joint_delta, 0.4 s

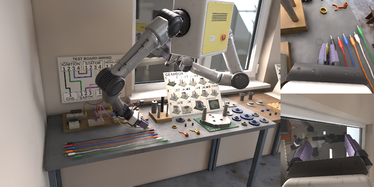R joints -33 6 -35 139 34 18 6, 282 -63 1184, 86 20 48, -52 38 76, 94. L joints 18 51 -79 91 105 -62 57, 161 229 786, -61 -57 -55, -68 73 0, 9. Torso joints 501. Base. Camera -616 1081 1411, 65 -67 -35, -71 -70 3

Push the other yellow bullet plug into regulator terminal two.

R501501501499500501501500 L606545461678374451651491 T501 B500500500
